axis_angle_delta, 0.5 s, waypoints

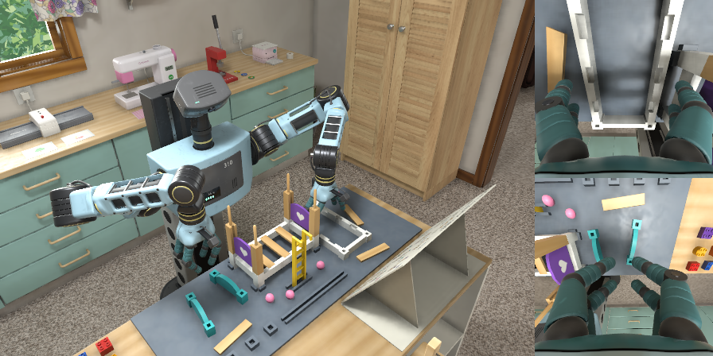R 411 -264 201, 0 -1 -100, -2 -100 1, 20, tips 19 -18 131, 19 18 131, -19 18 131, -19 -18 131. L 393 200 61, 0 0 -100, 0 -100 0, 112, tips 19 73 127, 19 -73 127, -19 -73 127, -19 74 127. Base. Camera 1069 -591 923, -63 53 -57, 66 75 -4

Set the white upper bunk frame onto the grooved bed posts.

right position: 0.0 0.0 0.0; gripper: 2.0; thumb: 0.0 0.0 0.0; index: 0.0 0.1 0.0; middle: 0.0 0.0 0.0; ring: 0.0 -0.1 0.0
left position: 0.0 0.0 -3.3; rotation: 0.59 0.81 0.05 0.5; thumb: 0.0 0.0 0.0; index: 0.0 0.0 0.0; middle: 0.0 0.0 0.0; ring: 0.0 0.0 -0.1
base: 0.0 0.0 0.0
